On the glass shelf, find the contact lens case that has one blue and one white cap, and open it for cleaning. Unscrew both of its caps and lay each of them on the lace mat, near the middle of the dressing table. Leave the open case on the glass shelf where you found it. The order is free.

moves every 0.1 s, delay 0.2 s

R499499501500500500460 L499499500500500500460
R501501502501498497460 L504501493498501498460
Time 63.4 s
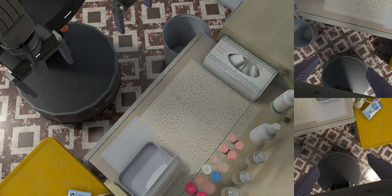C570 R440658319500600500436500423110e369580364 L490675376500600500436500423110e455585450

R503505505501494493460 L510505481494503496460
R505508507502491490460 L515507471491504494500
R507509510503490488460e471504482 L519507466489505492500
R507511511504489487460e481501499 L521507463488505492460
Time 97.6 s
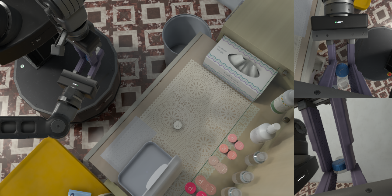C570 R459692359535500594594500465028e357660295 L455688348500600500414500550029e398598406

L504500502500446500500e499504496
L503500502500449500510e494510493
L502499502500469500506
L500499501500490500500
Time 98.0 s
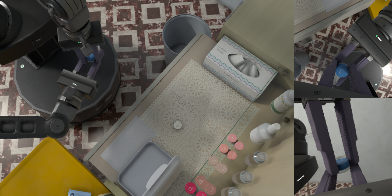C570 R459692359535500594594500465028e357660295 L456688348500600500405500470029e396601404

hold
L500500501500504500500
L498500501500523500500
L497499501500544500500
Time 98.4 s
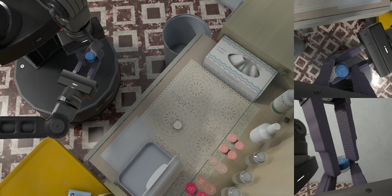C570 R459692359535500594594500465028e357660295 L456688348500600500411500454037e394603402

L497499502500553500500
L496499502500554500500
L496499502499554500500
L497499503499555500500e520483515
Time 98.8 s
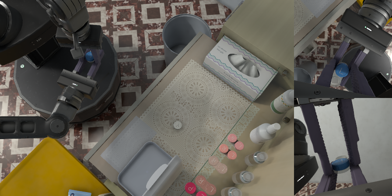C570 R459692359535500594594500465028e357660295 L455688348500600501402499517035e398599406

L498499504500555500500e516487511
L498499504500550500465e505495505
L498499503500531500500e499499502
hold
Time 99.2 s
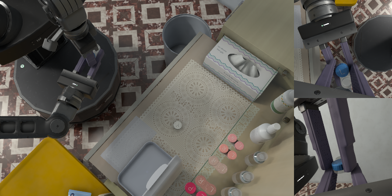C570 R459692359535500594594500465028e357660295 L454688349499600500447499585035e405592412

hold
hold
hold
L500500501500496500500
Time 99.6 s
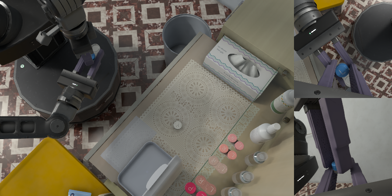C570 R459692359535500594594500465028e357660295 L454688349500600500463499593030e405592412

L501500500500477500500
L502500499500456500500
L502500499500447499500
L503500499500446499500
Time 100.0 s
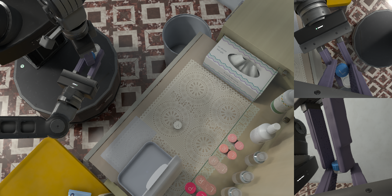C570 R459692359535500594594500465028e357660295 L454688348499600500441499581029e404593411

L503500500500446500500
L504500501500446500500e494509492
L504500502500446500500e496507494
L503500502500449500510e492512491
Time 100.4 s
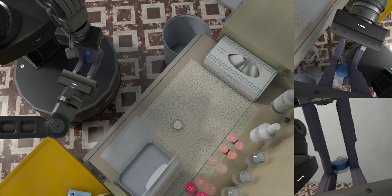C570 R459692359535500594594500465028e357660295 L455688348500600500401500511029e396601405

L502500502501468500506
hold
L500500502500499500500
L499499501499504500500
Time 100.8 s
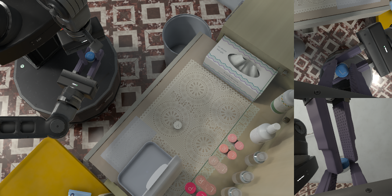C570 R459692359535500594594500465028e357660295 L457688348500600500412500453032e394604402

L498499500499523500500
L497500501500544500500
L497499501500553500500
L497499501500554500500
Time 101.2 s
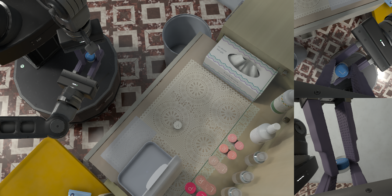C570 R459692359535500594594500465028e357660295 L456688348499600500403499476035e394603403

L496499502499554499500e517483514
L497499503499555499500e519482516
L497499504500554500500
L498499504500550500465e510492507
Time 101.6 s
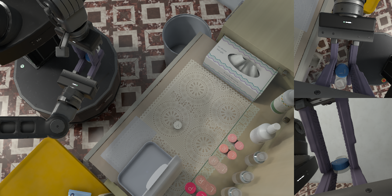C570 R459692359535500594594500465028e357660295 L454688348500600500417500556035e401595408

L499499503500531500500e501498503
L499499502500510500500
hold
L500499501500496500500
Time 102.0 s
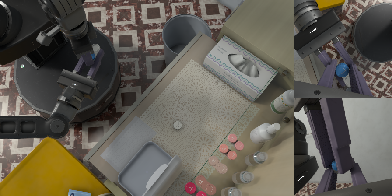C570 R459692359535500594594500465028e357660295 L454688349500600500463500593030e406591412

L501500500500477500500
L502500499500456500500
L502499499500447500500
L503499499500446499500
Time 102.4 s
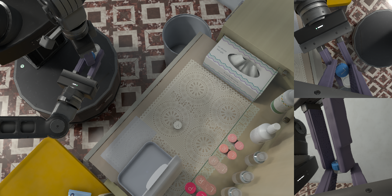C570 R459692359535500594594500465028e357660295 L454688348499600500441499581029e404593411

L503500500500446500500
L503500500500446500500e493510491
L504500501500446500500e496508493
L503499502500449500500e492512491
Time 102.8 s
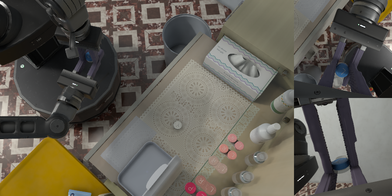C570 R459692359535500594594500465028e357660295 L455688348500600500401500510029e396600405

L502496502500469500500
L500494502500490500500
L500496502
L500498501
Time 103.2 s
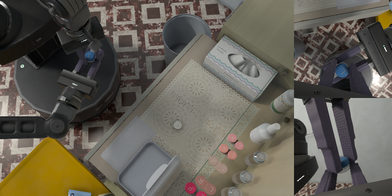C570 R459692359535500594594500465028e357660295 L456687348500600500411500454029e393604402

hold
hold
L507492499e509493502
L516486496499500499500e519488501
L530490490498500499500e526493492
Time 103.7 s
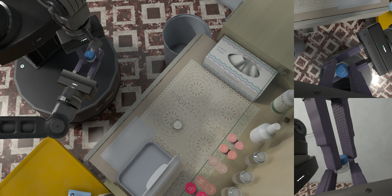C570 R459692359535500594594500465028e357660295 L456686348500600500412500453029e393604402

L543498485497500499500
L550503482496500499500
L552506482496500498500
L552511482496499497500
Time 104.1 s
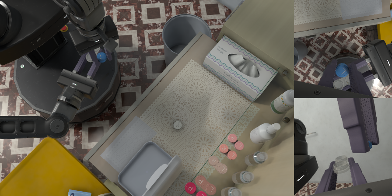C570 R459692359535500594594500465028e357660295 L469683343501600498412500453029e405601398

L550516482496499497500
L548522483495500498500
L546528484495500498500
L543532485495500498500
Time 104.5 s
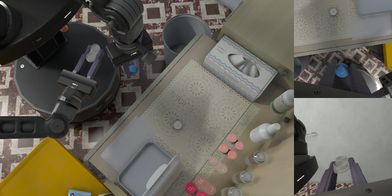C570 R459692359535500593593500465028e357660295 L492688335504600494412500453029e422608389

L541535485496500497500
L540536485496500497500
L539537486496500498500
L540537486495500498500
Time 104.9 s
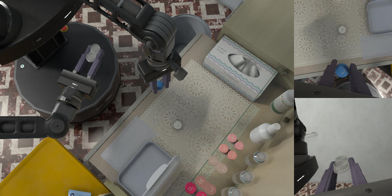C570 R459692359535500593593500465028e356660295 L512702328506599489412500453029e438618382

L538538486495500498500
L532540488496500498500
L525542491
L517537494498500499500
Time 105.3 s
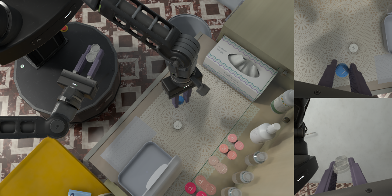C570 R459692359535500593593500465028e356660295 L529718322508598484412500453029e455634380

L508530497
L502520499
L500513500
L500507501
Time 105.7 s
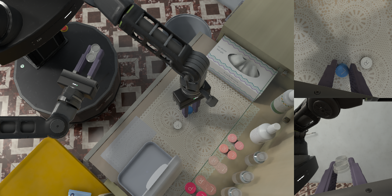C570 R459692359535500594594500465028e356660295 L538735320509598482412500453029e466649382

hold
hold
hold
hold
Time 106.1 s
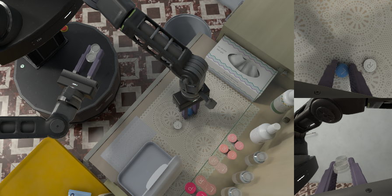C570 R459692359535500594594500465028e356660295 L538739319510598482412500453029e466651383

hold
L499498501500500500510
L499498501500500500509
L500499501
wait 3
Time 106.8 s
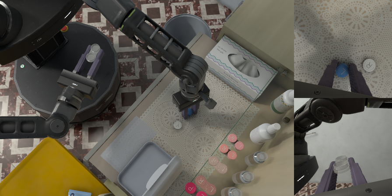C570 R459692359535500594594500465028e356660295 L538739319510598482412500453029e466651383

L499497501
L499486501
L498473502499501500497
L491462506496505501500
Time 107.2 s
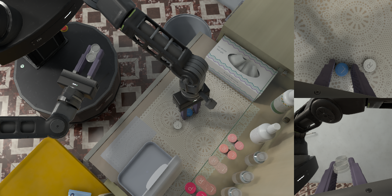C570 R459692359535500594594500465028e356660295 L538738319510598482412500453038e466651383

L481457510492510502500
L471457513488515503500
L466459516486519504500
L464461517485520504500
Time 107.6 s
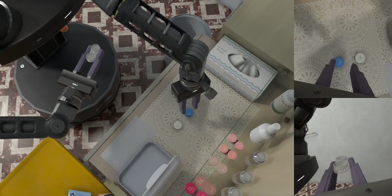C570 R459692359535500594594500465028e356660295 L534723321507596474409496460035e460635382

L463461516485520504500
L462460516485520504500
L462460518485520505500
L462461519485520505500
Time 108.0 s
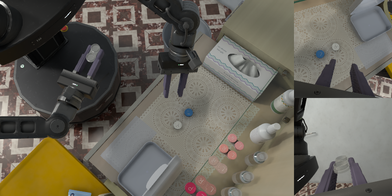C570 R459692359535500594594500465028e357660295 L518706327492588453402486490035e454611393

L462463519485521504500
L461467520485521504500
L459472521485520505500e513485537
L457477523485520505500e518488542
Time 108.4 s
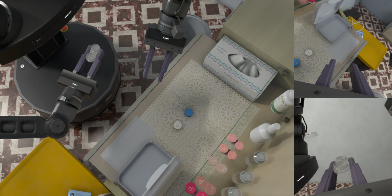C570 R459692359535500594594500465028e357660295 L501689335471574439404482523035e454597408

L455481526485520504500e519492540
L453487527485521504500e518497534
L452492528485521504500e517501527
L453496528485519504500e516504521
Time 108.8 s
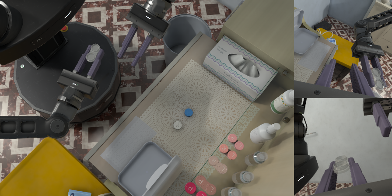C570 R459692359535500594594500465028e357660295 L482679344449557436417486554035e460590426

L457500526486517504500e516506514
L471510518491512503500e515509502
L487517509496506502500e514511494
L495513504499503501500e510508495
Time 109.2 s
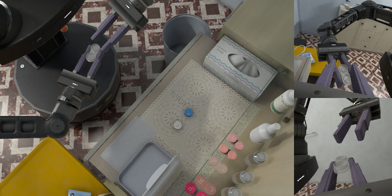C570 R459692359535500594594500465028e357660295 L461678355429541442436498577035e466591437

hold
hold
hold
L501505500
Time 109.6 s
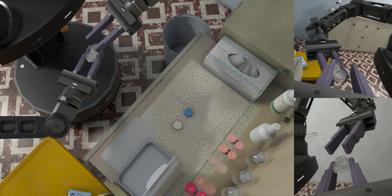C570 R459692359535500594594500465028e357660295 L457683357425537445441500581035e470594436

L501510500500500500485
L500508500
hold
hold
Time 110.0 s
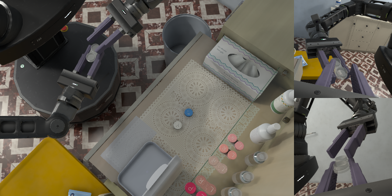C570 R459692359535500594594500465028e357660295 L457685357425537446441500581035e471595434

hold
hold
hold
hold
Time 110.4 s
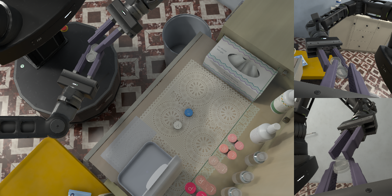C570 R459692359535500593593500465028e357660295 L457686357425538445441500581024e471595434

L500499501499500500495
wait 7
R499500501500500500515
hold
hold
hold
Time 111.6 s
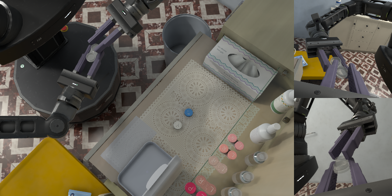C570 R459692359536500593593500464028e356660295 L457686357425537445441500581024e471595434

hold
hold
L502494498500499500500
L506484494500497500500
